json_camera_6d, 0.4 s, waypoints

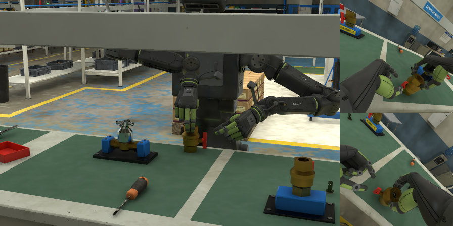R 75 48 1603, 0 97 25, -16 25 -96, 42, tips 15 18 125, 23 74 126, 6 74 126, -10 40 66, -21 39 59. L 166 63 1596, -90 39 19, 10 -24 97, 15, tips 15 -25 124, 15 -68 125, 6 -43 75, -9 -40 66, -21 -39 60. Base. Camera 1410, 0 -97 -24
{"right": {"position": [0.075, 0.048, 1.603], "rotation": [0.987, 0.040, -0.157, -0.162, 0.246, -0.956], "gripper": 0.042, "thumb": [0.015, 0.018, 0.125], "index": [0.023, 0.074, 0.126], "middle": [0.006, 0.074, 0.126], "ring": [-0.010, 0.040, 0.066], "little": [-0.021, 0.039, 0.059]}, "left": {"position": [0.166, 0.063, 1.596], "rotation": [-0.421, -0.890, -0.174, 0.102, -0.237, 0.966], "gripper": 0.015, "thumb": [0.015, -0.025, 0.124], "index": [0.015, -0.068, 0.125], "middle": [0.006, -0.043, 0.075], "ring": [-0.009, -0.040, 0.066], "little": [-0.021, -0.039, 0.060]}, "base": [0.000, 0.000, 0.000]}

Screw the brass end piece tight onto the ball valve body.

{"right": {"position": [0.075, 0.048, 1.603], "rotation": [0.986, 0.038, -0.162, -0.167, 0.247, -0.955], "gripper": 0.023, "thumb": [0.018, 0.050, 0.115], "index": [0.022, 0.057, 0.121], "middle": [0.005, 0.058, 0.120], "ring": [-0.010, 0.040, 0.062], "little": [-0.020, 0.040, 0.055]}, "left": {"position": [0.159, 0.066, 1.598], "rotation": [-0.421, -0.890, -0.173, 0.102, -0.236, 0.966], "gripper": 0.007, "thumb": [0.015, -0.034, 0.122], "index": [0.016, -0.060, 0.123], "middle": [0.006, -0.043, 0.072], "ring": [-0.009, -0.040, 0.064], "little": [-0.021, -0.039, 0.059]}, "base": [0.000, 0.000, 0.000]}
